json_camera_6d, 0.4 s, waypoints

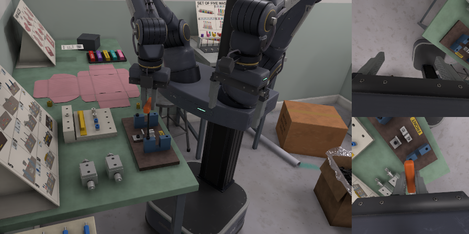R -82 -37 889, -7 85 52, 98 15 -11, 17. L 138 -12 702, -7 85 52, -75 -39 53, 110. Base. Camera 633, 7 -85 -52
{"right": {"position": [-0.082, -0.037, 0.889], "rotation": [0.173, -0.505, 0.846, 0.982, 0.154, -0.109], "gripper": 0.017}, "left": {"position": [0.138, -0.012, 0.702], "rotation": [-0.658, 0.355, -0.664, -0.749, -0.393, 0.533], "gripper": 0.110}, "base": [0.000, 0.000, 0.000]}

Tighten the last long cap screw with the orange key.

{"right": {"position": [-0.082, -0.029, 0.894], "rotation": [0.174, -0.505, 0.846, 0.982, 0.154, -0.110], "gripper": 0.000}, "left": {"position": [0.138, -0.012, 0.702], "rotation": [-0.658, 0.353, -0.665, -0.750, -0.393, 0.533], "gripper": 0.110}, "base": [0.000, 0.000, 0.000]}
